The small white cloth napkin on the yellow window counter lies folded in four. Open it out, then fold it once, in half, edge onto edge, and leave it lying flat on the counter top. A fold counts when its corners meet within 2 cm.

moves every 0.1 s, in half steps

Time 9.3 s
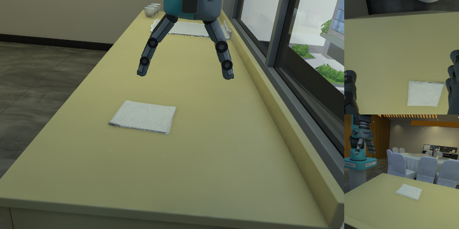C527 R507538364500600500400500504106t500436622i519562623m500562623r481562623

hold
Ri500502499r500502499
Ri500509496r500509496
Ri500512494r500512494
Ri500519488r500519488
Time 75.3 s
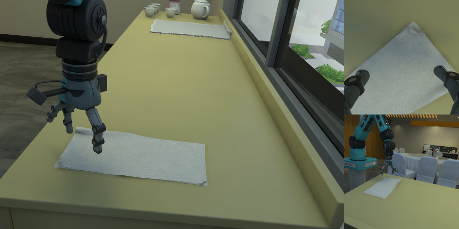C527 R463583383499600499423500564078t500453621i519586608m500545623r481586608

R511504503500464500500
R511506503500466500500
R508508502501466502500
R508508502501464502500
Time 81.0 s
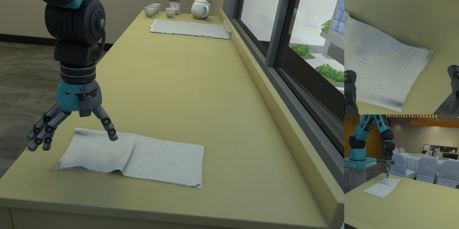C527 R462584382498600499409498459106t500437622i519586608m500561623r481586608

R538500499499528498500t500508500m500492500
R554500498499536498500t500510500m500490500
R564500499500538500500t500507501m500497501
R568502499500536500500t500509502i500499502m500484502r500497503
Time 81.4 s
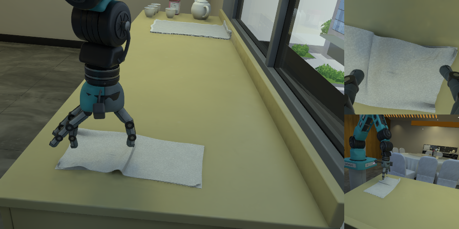C527 R474584382498600499401498484091t500446623i519586608m500553624r481586608

R568502499501536497500t500498499i500500501m500499499r500500501
R568502499501536497500t500500499m500499499
R568502499500536500500t500500498m500503498r500501499
R568502499500536500500t500503500m500499500
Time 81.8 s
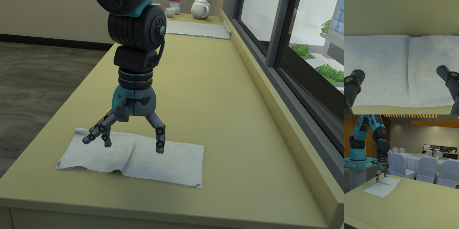C527 R488585382499600500401499511086t500448622i519585610m500548623r481585610

R566504500499536498500t500511501i500499501m500482500r500499500
R562506500499536498500t500502500i500502498m500501500r500502498
R556508499502536499500i500502498m500504499
R545512498502534499500r500502498
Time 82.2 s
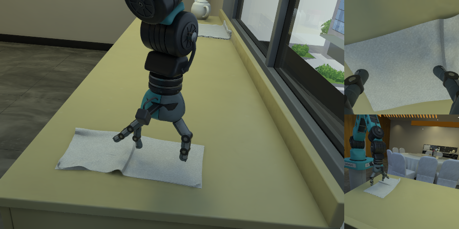C527 R501586382500600500407499537080t500451622i519585610m500546623r481584611

R534516500499528498500r500503497
R522518499499516498500m500502500
R515516498
hold
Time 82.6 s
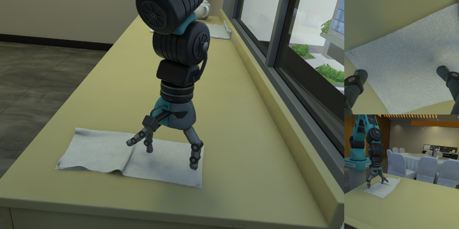C527 R506589382500600500412500547084t500450622i519585610m500549623r481583611

R502504499500500500500
hold
hold
R499508503
R499518503
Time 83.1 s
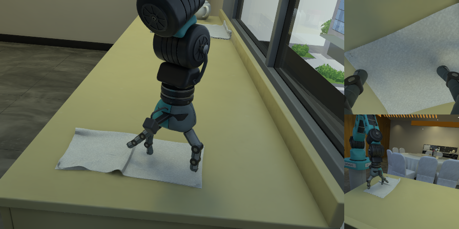C527 R506591382500600500412500547084t500450622i519585610m500549623r481583611

R498522501
R498518501
R498514501
R500512500
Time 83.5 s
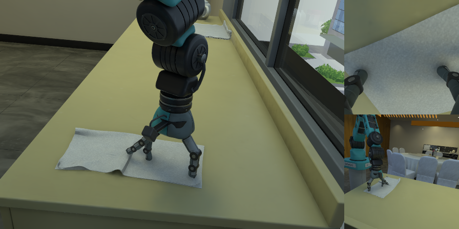C527 R506594382500600500412500547084t500450622i519585610m500549623r481583611

R503508501500498500500
R505506502500496500500
R510506501500494500500
R512506500500492500500m500498501
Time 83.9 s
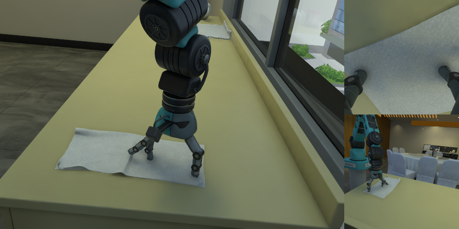C527 R507594382500600500410500544086t500450622i519585610m500551623r481583611

R512506500500492500500
R513506502500492500500m500496501
R513506502500492500500t500499500
R512506500500494500500r500502498
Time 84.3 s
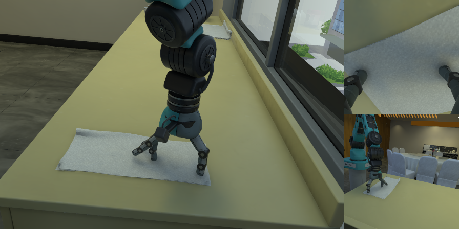C527 R509594383500600500408500538086t500450622i519585610m500551623r481583611

R506504499500496500500
R504500498t500497500m500497501
R501490497r500502498
R501480497
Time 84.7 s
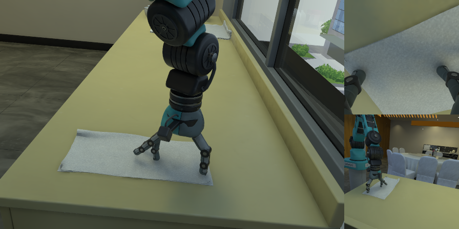C527 R510593383500600500407500537086t500448622i519585610m500548624r481582612

R501466497t500499500m500501500r500504496
R500460496m500502500
R500472496
R499490498t500501500
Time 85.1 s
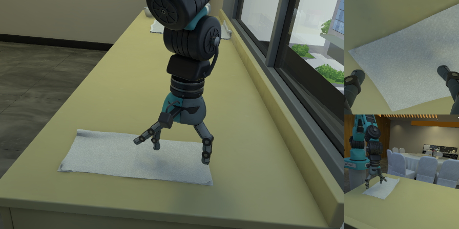C527 R510587382500600500407500537088t500447622i519585610m500550624r481582612

hold
hold
R479500512500494500500t500502500
R456500524500488500500t500505500m500497500
R439498534500484500500t500509499m500493500
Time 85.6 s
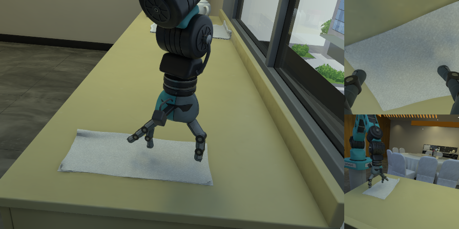C527 R505587384500600500406500533085t500449622i519585610m500550624r481582612

R431498536498484501500t500511495m500490496
R427498538498486501500t500509494m500490493
R427500538500486500500t500506494m500490490
R427500538501484502500t500506493m500491489
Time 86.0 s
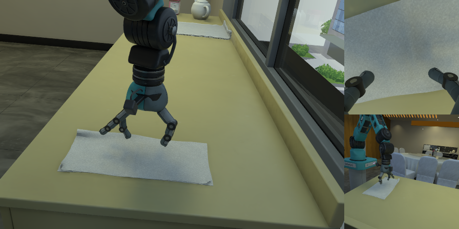C527 R490586392500600500403500522061t500460617i519585610m500536617r481582612

R429500537501484502500t500508491m500490492
R430500539500486500500t500510492m500497495
R429500537500486500500m500497498
R431502536500484500500t500504499
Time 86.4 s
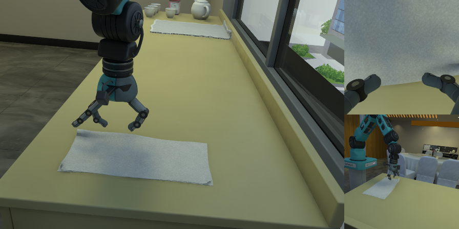C527 R475586400500600500401500511043t500470608i519585610m500528609r481582612

R434506534501484502500t500497507i500500499m500492498r500503497
R446510525501486502500t500492505i500501499m500499500r500504496
R459512516500488500500t500497499m500500501
R471516509t500502496
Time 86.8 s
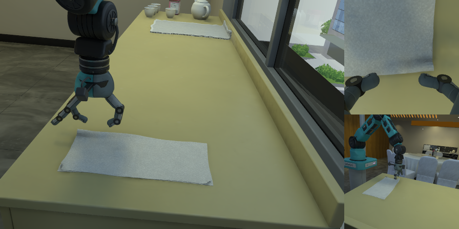C527 R463588406499600500400499501044t500467611i519584611m500525609r481582612

R481516503t500504496
R491510500t500504499
hold
Rt500503500i500503497
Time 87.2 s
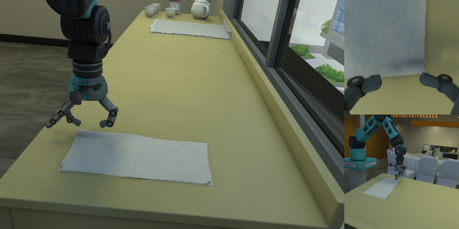C527 R460590406499600500400499500040t500471608i519584610m500526610r481582612

hold
R500502500
R503510501501496502500
R506520503501492502500i500502498
R506524503501492502500
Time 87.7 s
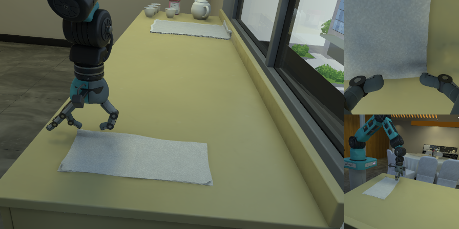C527 R461593406499600500400499497038t500473608i519584610m500526610r481582612

R501524502501494502500
R500522500
R500518500
hold
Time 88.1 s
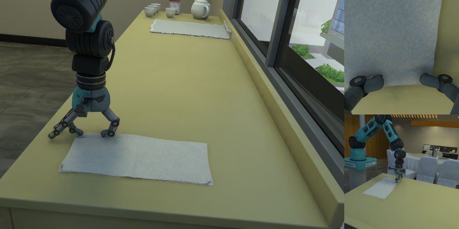C527 R461597407498600500400498495038t500473608i519584611m500526610r481582612

hold
hold
R500494500
R500486500
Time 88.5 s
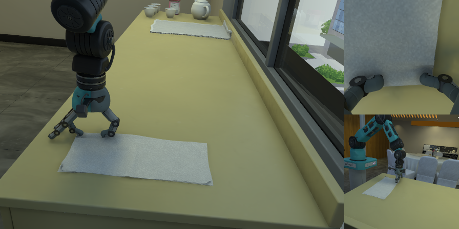C527 R461596407498600500400498495038t500473608i519584611m500526610r481582612

R500474500499502498500
R500460500499504498500t500498500m500502500
R506440494500506500500t500494500m500505500
R515426485500506500500t500491504m500508504
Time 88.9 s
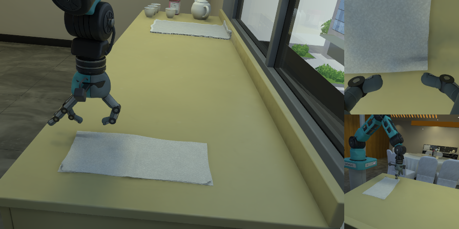C527 R462586406499600500400499498044t500470608i519584611m500529610r481582612

R526420472499506498500t500489508m500510508
R536422462499506498500t500490511m500508510
R544424455500506500500t500489510m500511509
R547428453500504500500t500491506m500509506
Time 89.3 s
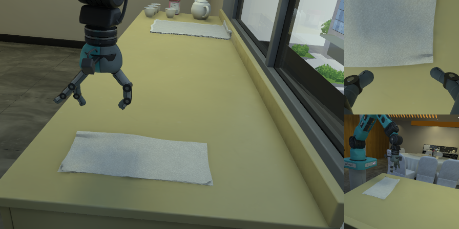C527 R470570397499600501400499502070t500457620i519584611m500542621r481582612

R546430452499504498500t500494503
R545434453499506498500m500503501
R540444460r500502498
R533456468t500499500
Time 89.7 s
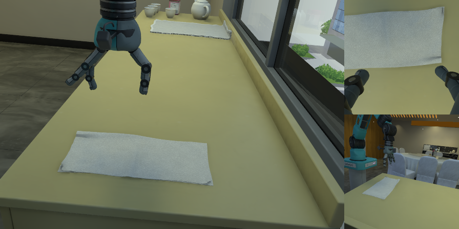C527 R479557388500600501400500505080t500452622i519584611m500547623r481582612

R517476481
Rr500502498
hold
hold
Rr500504497
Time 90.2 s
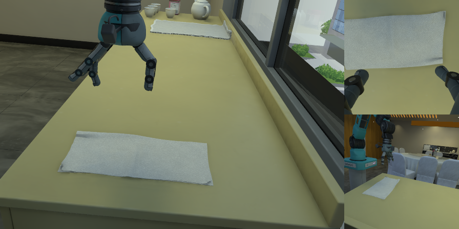C527 R480555387500600500400500505080t500452622i519584611m500547623r481580614

hold
Ri500503497
Rr500503497
Ri500502498r500503497
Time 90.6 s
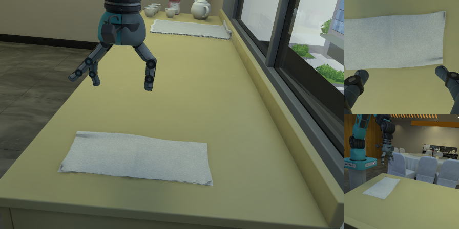C527 R480555387500600500400500505080t500452622i519584611m500547623r481583611

Rr500503497
hold
hold
Ri500502498
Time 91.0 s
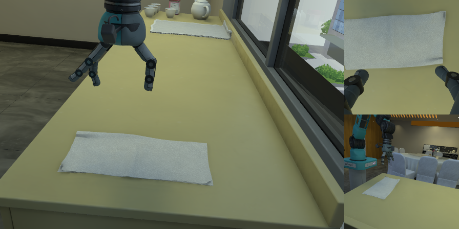C527 R480555387500600500400500505080t500452622i519583611m500547623r481583611

hold
